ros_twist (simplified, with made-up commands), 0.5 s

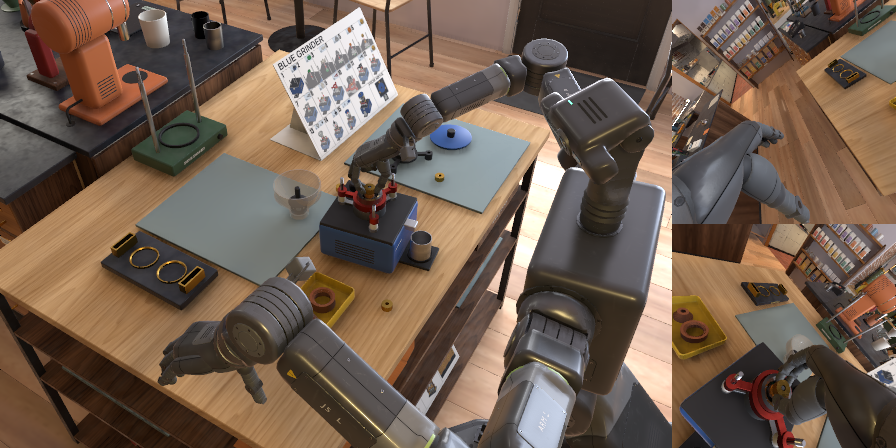R 489 -213 178, 0 0 -100, 96 28 -1, 16, tips 15 33 123, 24 63 125, 6 65 125, -10 40 59, -21 40 54. L 398 487 409, 0 0 -100, -100 0 0, 96, tips 15 12 123, 21 -106 124, 4 -106 125, -13 -107 122, -28 -104 102. Base. Camera 27 858 1142, 34 -65 -68, -90 -44 -2

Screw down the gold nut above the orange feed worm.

right_twist: {linear: {x: 0.002, y: 0.001, z: 0.000}, angular: {x: 0.01, y: 0.01, z: -1.85}}
right_gripper: {position: 0.001}
right_thumb: {thumb_x: 0.000, thumb_y: 0.000, thumb_z: 0.000}
right_index: {index_x: 0.000, index_y: 0.000, index_z: 0.000}
right_middle: {middle_x: 0.000, middle_y: 0.000, middle_z: 0.000}
right_ring: {ring_x: -0.002, ring_y: 0.003, ring_z: -0.004}
right_little: {little_x: 0.000, little_y: 0.002, little_z: -0.004}
left_twist: {linear: {x: 0.000, y: 0.001, z: 0.000}, angular: {x: 0.00, y: 0.00, z: 0.00}}
left_gripper: {position: 0.096}
left_thumb: {thumb_x: 0.000, thumb_y: 0.000, thumb_z: 0.000}
left_index: {index_x: 0.000, index_y: 0.000, index_z: 0.000}
left_middle: {middle_x: 0.000, middle_y: 0.000, middle_z: 0.000}
left_ring: {ring_x: 0.000, ring_y: 0.000, ring_z: 0.000}
left_little: {little_x: 0.000, little_y: 0.000, little_z: 0.000}
cmd_vel: {linear: {x: 0.000, y: 0.000}, angular: {z: 0.000}}
